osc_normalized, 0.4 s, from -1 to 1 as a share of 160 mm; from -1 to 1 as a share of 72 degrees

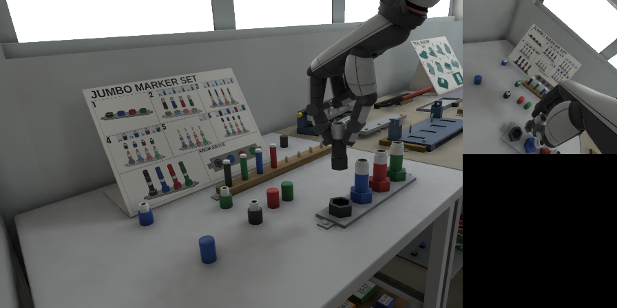R 468 170 1007, 1 -1 -100, 96 27 1, 13, tips 21 49 176, 35 82 178, 8 85 178, -14 60 79, -31 60 72. Base. Camera 60 553 1167, 87 -37 -32, -42 -90 -10

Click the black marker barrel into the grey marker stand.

[-0.003, 0.008, -0.005, 0.000, 0.000, 0.000, 1.00, 0.000, 0.000, 0.000, 0.000, 0.000, 0.000, 0.000, 0.000, 0.000, 0.000, 0.000, 0.000, 0.000, 0.000, 0.000, 0.000, 0.000, 0.000]
